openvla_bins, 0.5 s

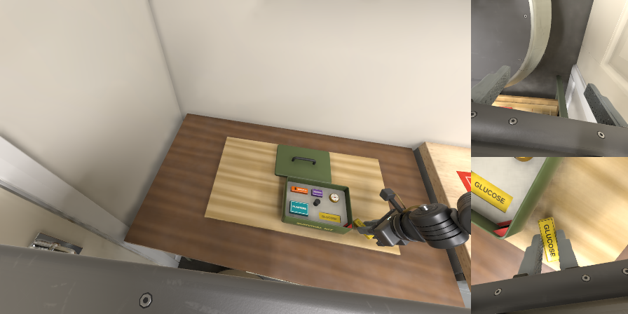R 399 217 642, -17 34 93, 84 -45 31, 21. L -270 643 886, 1 50 87, -94 -28 17, 110. Camera 1520, 0 -57 -82

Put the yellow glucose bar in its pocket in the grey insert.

117 96 88 129 89 72 43 128 128 128 128 128 128 255
